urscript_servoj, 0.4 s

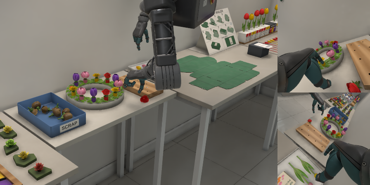R joints 39 79 -70 115 80 -54 -45, 363 -348 194, -6 -34 -94, 19 92 -35, 47, tips 15 4 124, 15 89 125, 7 43 74, -10 40 66. L joints -25 28 -57 116 -58 -60 91, 231 42 95, 24 -15 -96, -97 -12 -23, 40, tips 15 -9 124, 15 -85 125, 7 -43 74, -10 -40 66. Torso joints 532. Base. Camera -508 1560 866, 38 -82 -43, -90 -44 4
servoj([0.6784, 1.3774, -1.2205, 2.0132, 1.4002, -0.9477, -0.7897]) # right
rq_move(130) # right
set_thumb([0.015, 0.004, 0.124]) # right
set_index([0.015, 0.089, 0.125]) # right
set_middle([0.007, 0.043, 0.074]) # right
set_ring([-0.010, 0.040, 0.066]) # right
servoj([-0.4365, 0.4882, -1.0033, 2.0248, -1.0141, -1.0489, 1.5875]) # left
rq_move(148) # left
set_thumb([0.015, -0.009, 0.124]) # left
set_index([0.015, -0.085, 0.125]) # left
set_middle([0.007, -0.043, 0.074]) # left
set_ring([-0.010, -0.040, 0.066]) # left
set_torso([0.532])
set_base([0.000, 0.000, 0.0000])

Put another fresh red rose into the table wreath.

set_index([0.015, 0.090, 0.125]) # right
servoj([-0.5168, 0.4388, -1.0174, 1.9597, -1.1208, -0.9986, 1.9540]) # left
rq_move(147) # left
set_base([0.000, 0.000, 0.0001])
